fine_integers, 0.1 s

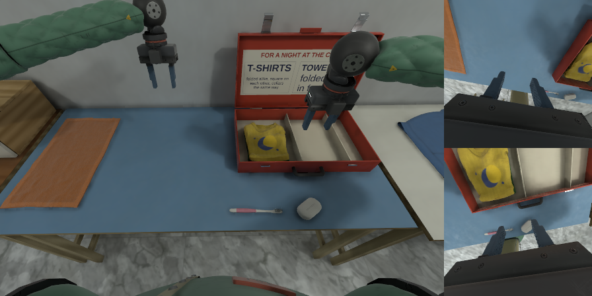R 559 -285 282, 0 0 -100, 1 -100 0, 55. L 734 196 311, -21 0 -98, 1 -100 0, 54. Base. Head 0 50. Camera 140 -3 683, 64 0 -77, 0 -100 0
55905,-28463,28183,31415,112,43,5480,73350,19578,31068,31213,112,-3344,5354,0,0,0,-9,8710

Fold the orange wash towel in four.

55903,-28552,28154,31428,106,43,5480,73344,19488,31090,31217,110,-3344,5354,-2,4192,-20,-10,8708
